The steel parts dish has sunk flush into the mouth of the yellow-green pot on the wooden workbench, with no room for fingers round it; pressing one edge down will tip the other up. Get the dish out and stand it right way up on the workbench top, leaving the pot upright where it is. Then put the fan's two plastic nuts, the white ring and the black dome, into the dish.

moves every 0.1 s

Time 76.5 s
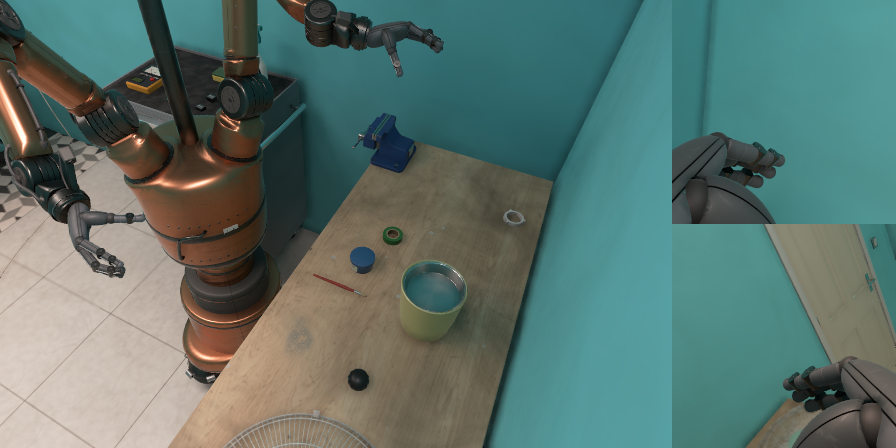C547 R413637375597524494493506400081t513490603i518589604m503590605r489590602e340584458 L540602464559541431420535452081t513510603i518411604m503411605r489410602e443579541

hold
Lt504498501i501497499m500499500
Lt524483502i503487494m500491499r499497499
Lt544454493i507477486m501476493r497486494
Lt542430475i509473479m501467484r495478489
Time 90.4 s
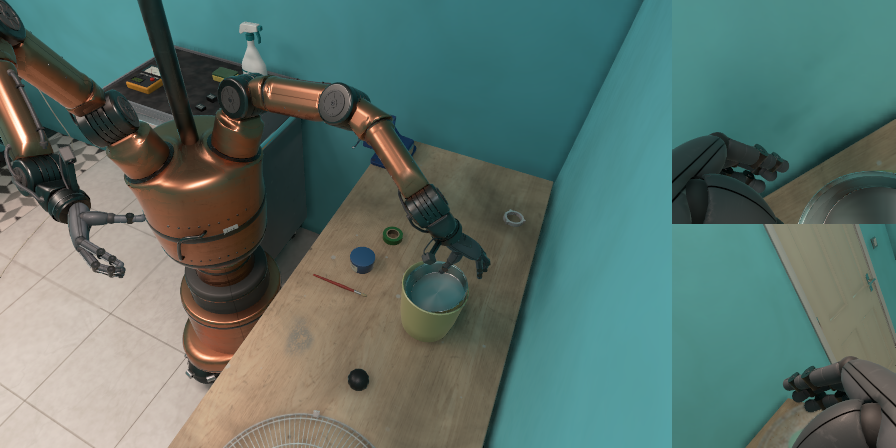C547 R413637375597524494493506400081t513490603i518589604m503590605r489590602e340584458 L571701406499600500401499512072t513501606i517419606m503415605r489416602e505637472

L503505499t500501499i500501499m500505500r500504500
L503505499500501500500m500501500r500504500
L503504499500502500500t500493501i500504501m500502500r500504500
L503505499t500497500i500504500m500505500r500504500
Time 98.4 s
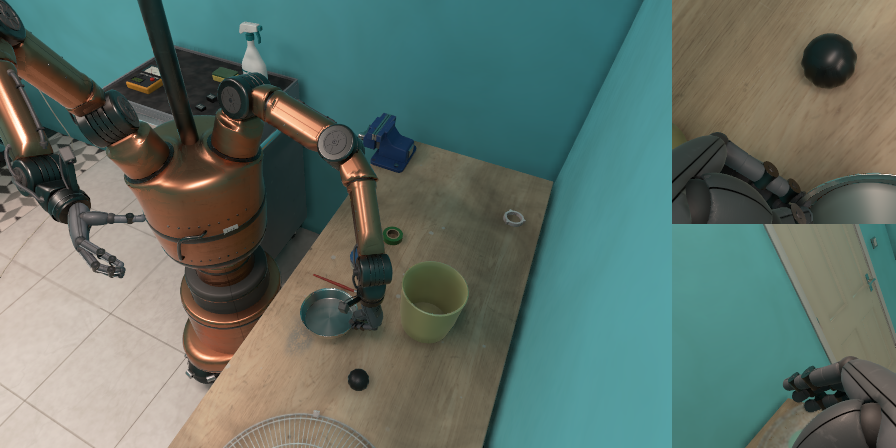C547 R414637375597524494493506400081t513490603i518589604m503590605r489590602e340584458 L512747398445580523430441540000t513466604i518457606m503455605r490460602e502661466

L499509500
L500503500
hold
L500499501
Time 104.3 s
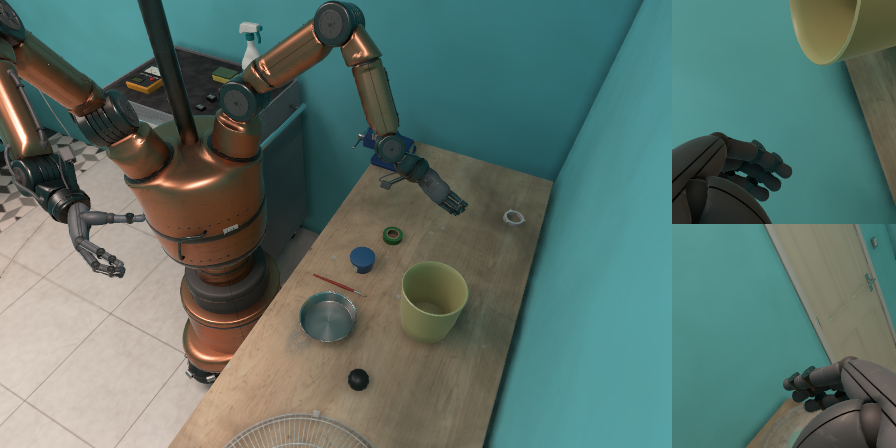C547 R413637375597524494493506400081t513490603i518589604m503590605r489590602e339584458 L575693457569567528459504591058t513496604i518425605m503425605r490425602e502605508

L541490536501501494500t500503500i500497500m500496500r500497500
L541492537501499496500r500498500e508508520
L540493537500497498500t500504500i500496500m500496500r500497500
L540494538500494499500m500498500
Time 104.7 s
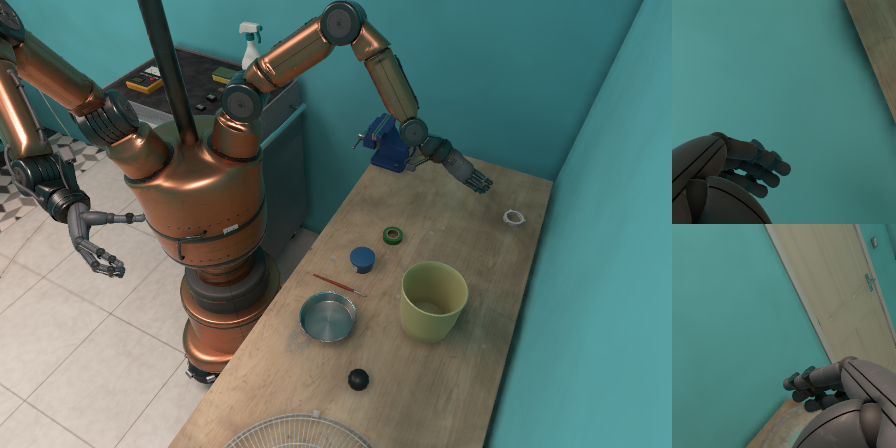C547 R413637375597524494493506400081t513490603i518589604m503590605r489590602e340584458 L593689473572562530459505591065t513499604i518422605m503421605r490421602e505608516

L540496538501492500500t500504500i500496500m500497500r500497500
L540496538501492502500t500502500i500498500
L539496538500491502500t500503500i500497500m500497500r500496500
L539496540500490502500r500497500
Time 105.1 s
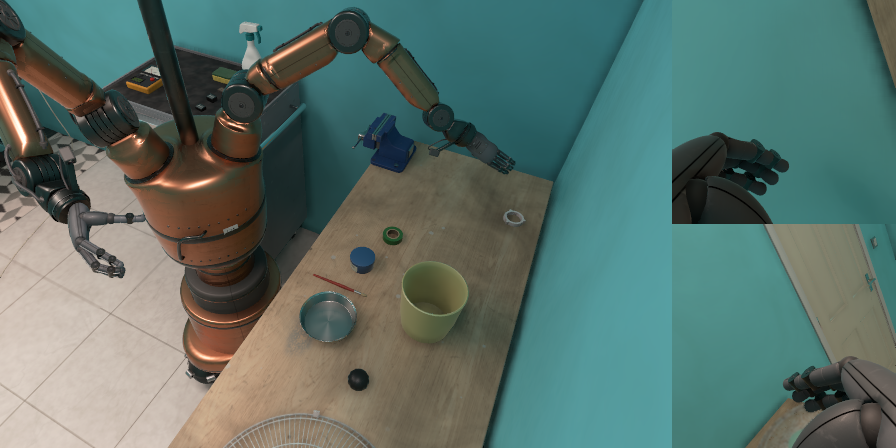C547 R413637375597524494493506400081t513490603i518589604m503590605r489590602e340584458 L610687490567563539448503585073t512503604i518418605m503418605r490418602e508613517

L539497540501491502500t500503500i500497500m500497500r500497500
L538497537501491502500
L536497535500491502500t500502500i500498500m500497500r500498500
L528496527500494501500
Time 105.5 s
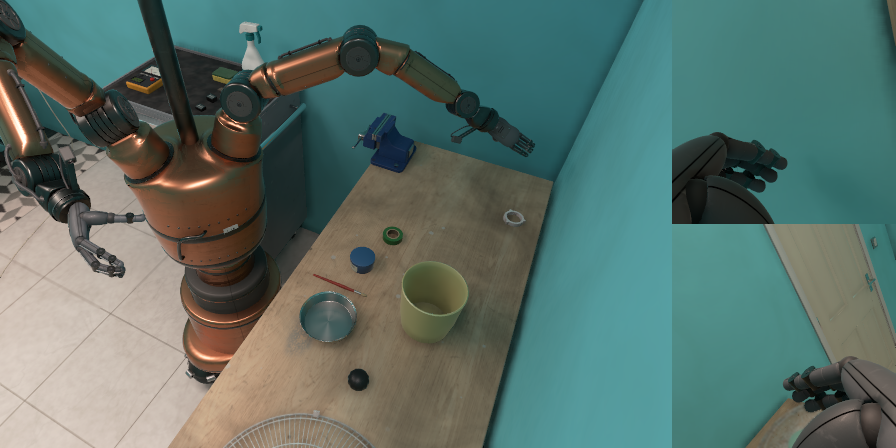C547 R413637375597524494493506400081t513490603i518589604m503590605r489590602e340584458 L626686507559566548436501577079t512507604i518415605m503415605r490415602e514625512

L520496519500496500500m500499500
L510497511500497500500
hold
L500499500
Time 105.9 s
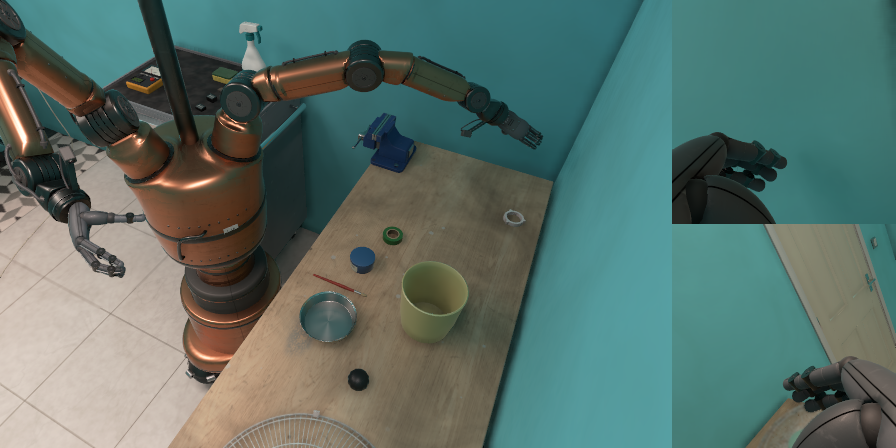C547 R413637375597524494493506400081t513490603i518589604m503590605r489590602e340584458 L631685512556566550433500575080t512507604i518414605m503414605r489414602e517631511

hold
hold
Li499500500m500506500r500501500
Lt500501500i497499500m500526494r500517499
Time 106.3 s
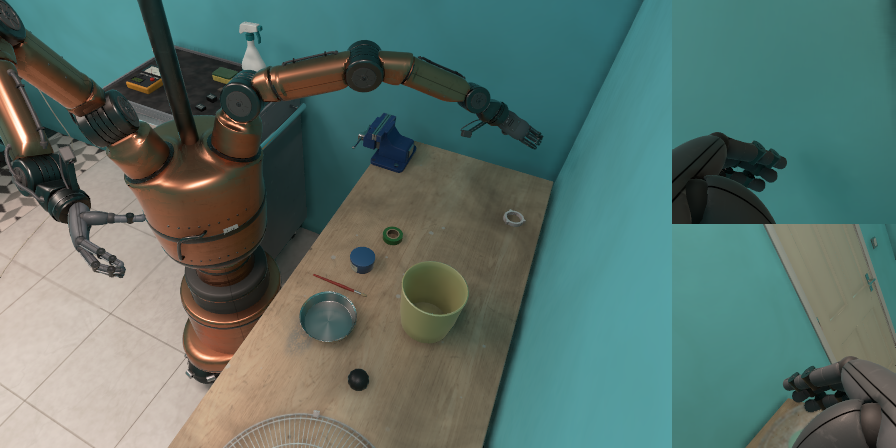C547 R414637375597524494493506400081t513490603i518589604m503590605r489590602e339584458 L631685512556566550433500575079t512507604i517414605m503418605r490415602e517632510

Lt500502499i496498499m501544476r500538488
Lt500503499i496497499m502540462r502549463
Lr502533457
Lr502513467
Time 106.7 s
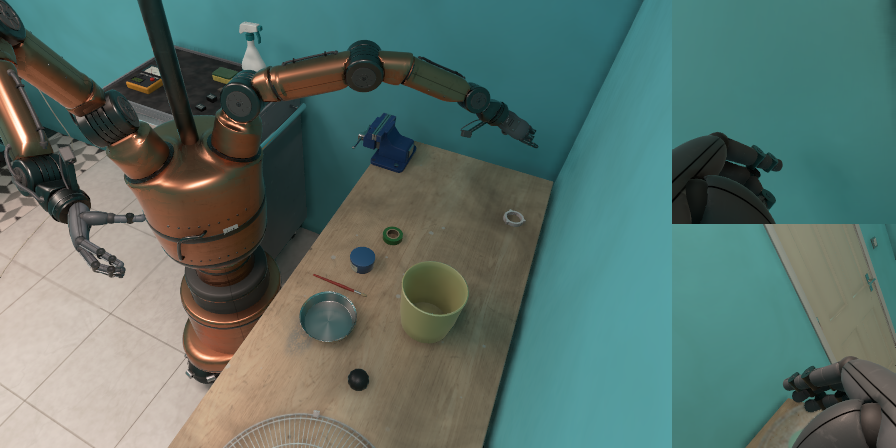C547 R414637375597524494493506400081t513490603i518589604m503590605r489590602e340584458 L631685512556566550433500575060t512510603i513412604m505463568r491466564e517631510

Lm500502494
Lm500500495r500500495
hold
R500502500 L500502500
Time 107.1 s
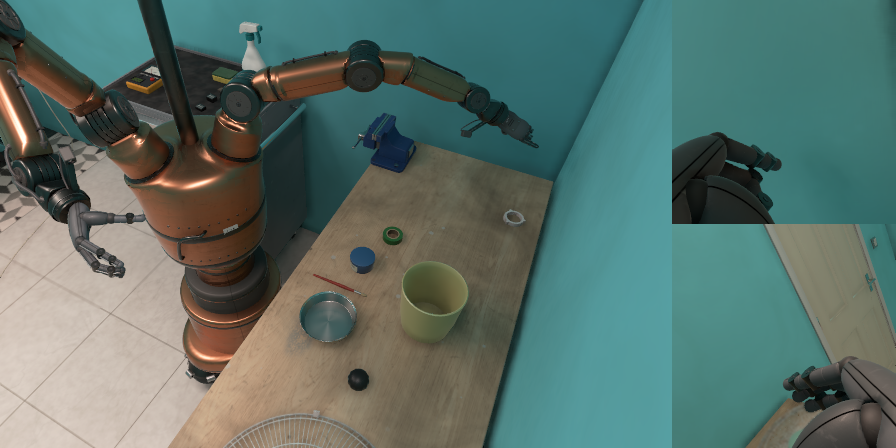C547 R414637375597524494493506400081t513490603i518589604m503590605r489590602e340584458 L631685512556566550433500575060t512510603i513411604m505463563r491466556e517631510

R500507500e500507500 L500507500e500507498
R500512500e500513501 L500512500e500513498
R500517500e500518501 L499517500e500518499
R500520500e500520500 L500519500e500520500
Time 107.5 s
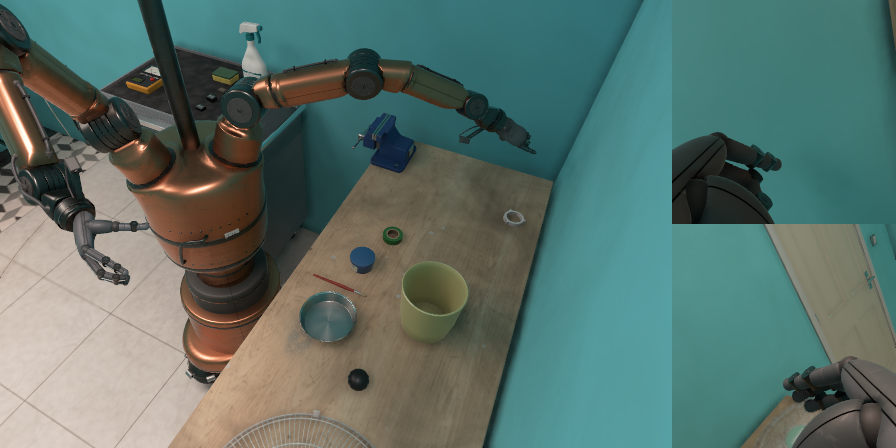C547 R414643375597524494493506400081t513490603i518589604m503590605r489590602e340589458 L631692512556566550433500575061t512510603i513411604m505463562r491466556e517636510

R499524501e500522498 L500524500e501523501
R499525500e500521498 L500525500e501523501
R500522500e501521499 L499522501e500521500
R500522500e500521500 L499521501e500521500
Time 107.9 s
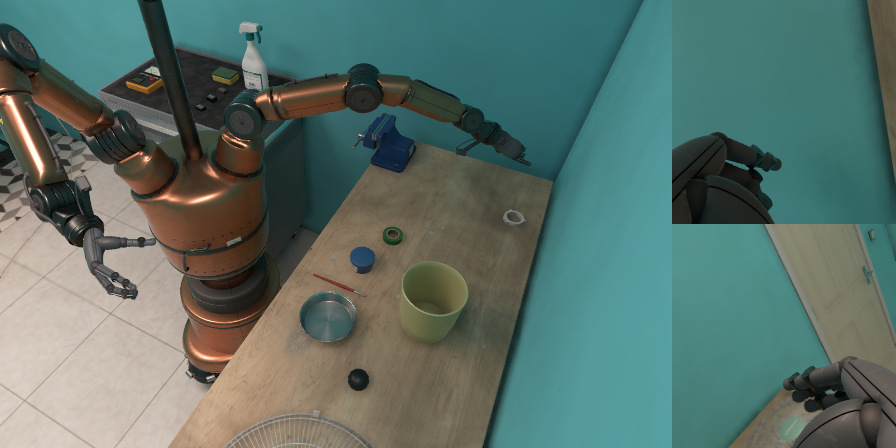C547 R414653375597524494493506400081t513490603i518589604m503590605r489590602e340599457 L631702512556566550433500575061t512510603i513411604m505463562r491466556e517646510

R500521501e500521500 L500520500e500521500
R500520501e500520500 L500520500e500521500
R500519500e500520500 L500520500e500520500
R500519500e500520500 L500519500e500520500
